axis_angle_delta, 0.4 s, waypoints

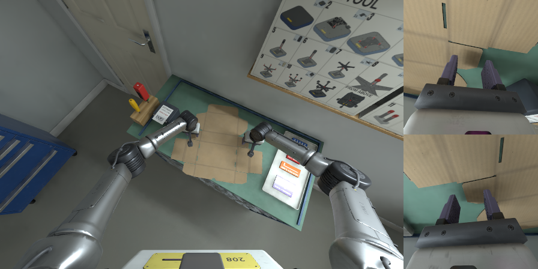R 484 -277 36, 1 7 -100, 17 98 7, 50. L 542 54 35, -1 -7 -100, 17 98 -7, 50. Base. Head 0 69. Camera 216 0 852, 36 0 -93, 0 -100 0

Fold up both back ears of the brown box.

right position: -0.1 0.0 -1.8; rotation: 0.03 1.00 0.00 0.5
left position: -0.1 -0.1 -1.7; rotation: -0.01 1.00 0.00 0.5
base: 0.0 0.0 0.0
